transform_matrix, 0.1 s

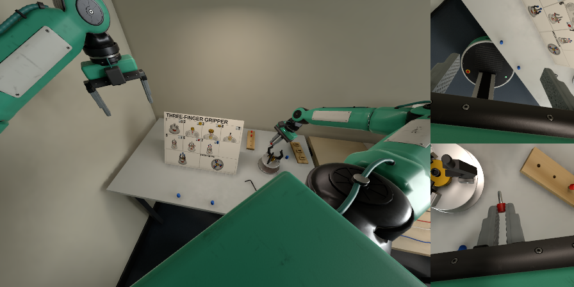R 399 -646 101, 25 32 -91, 97 -10 22, 10. L 578 -51 470, 0 0 -100, 0 -100 0, 110. Base. Camera 120 -49 706, 56 -38 -73, -57 -82 0
right matrix: 0.023 0.969 0.246 0.399 0.940 -0.105 0.324 -0.646 0.340 0.223 -0.913 0.101; gripper: 0.010
left matrix: 1.000 0.000 -0.002 0.578 0.000 -1.000 0.003 -0.051 -0.002 -0.003 -1.000 0.470; gripper: 0.110
base: 0.000 0.000 0.000

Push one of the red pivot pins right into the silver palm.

right matrix: 0.205 0.966 0.154 0.368 0.802 -0.257 0.539 -0.645 0.560 0.013 -0.828 0.093; gripper: 0.000
left matrix: 1.000 0.000 -0.001 0.578 0.000 -1.000 0.002 -0.050 -0.001 -0.002 -1.000 0.469
